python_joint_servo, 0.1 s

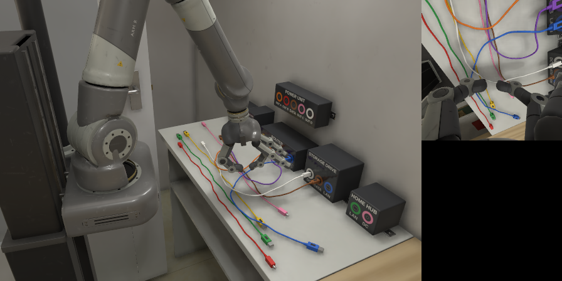R joints -30 14 -11 136 -13 25 32, 449 115 85, 17 -3 -98, 96 -23 17, 17, tips 0 -21 158, 30 124 156, 0 19 160, -30 123 158. Torso joints 704. Camera 123 -699 648, 22 85 -47, 97 -25 0
arm.servo_j([-0.530, 0.244, -0.193, 2.370, -0.224, 0.443, 0.565])
arm.gripper.move(0.017)
arm.move_thumb(0.000, -0.021, 0.158)
arm.move_index(0.030, 0.124, 0.156)
arm.move_middle(0.000, 0.019, 0.160)
arm.move_ring(-0.030, 0.123, 0.158)
torso.move(0.704)

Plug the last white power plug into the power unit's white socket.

arm.servo_j([-0.468, 0.195, -0.092, 2.434, -0.223, 0.421, 0.294])
arm.gripper.move(0.016)
arm.move_index(0.030, 0.124, 0.157)
arm.move_ring(-0.030, 0.126, 0.156)
